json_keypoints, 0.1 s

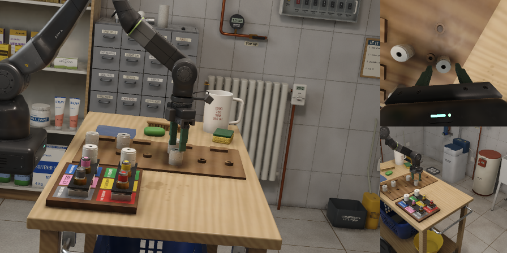R 599 -97 920, 0 0 -100, 41 -91 0, 58. Base. Camera 502 -1957 1447, 7 97 -24, 99 -4 10
{"arm": {"points": [598.9, -96.6, 1040.4, 583.3, -61.3, 920.2, 615.2, -132.5, 920.5]}, "base": [0.0, 0.0, 0.000]}

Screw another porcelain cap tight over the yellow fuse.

{"arm": {"points": [598.9, -96.9, 1023.6, 583.3, -61.5, 903.5, 615.1, -132.8, 903.7]}}
